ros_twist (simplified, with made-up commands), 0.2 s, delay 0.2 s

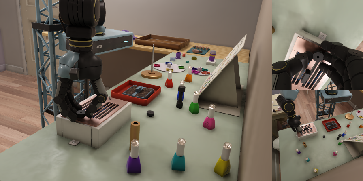R 462 -462 93, -1 -1 -100, -85 -53 1, 21, tips 0 -22 175, 30 16 177, 0 22 179, -30 15 177. Camera 921 -913 407, -49 79 -36, 84 54 6

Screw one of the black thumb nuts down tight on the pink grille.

twist: {linear: {x: 0.001, y: -0.002, z: 0.000}, angular: {x: 0.00, y: -0.01, z: -1.91}}
gripper: {position: 0.007}
thumb: {thumb_x: 0.000, thumb_y: 0.000, thumb_z: 0.000}
index: {index_x: 0.000, index_y: 0.000, index_z: 0.000}
middle: {middle_x: 0.000, middle_y: 0.000, middle_z: 0.000}
ring: {ring_x: 0.000, ring_y: 0.000, ring_z: 0.000}
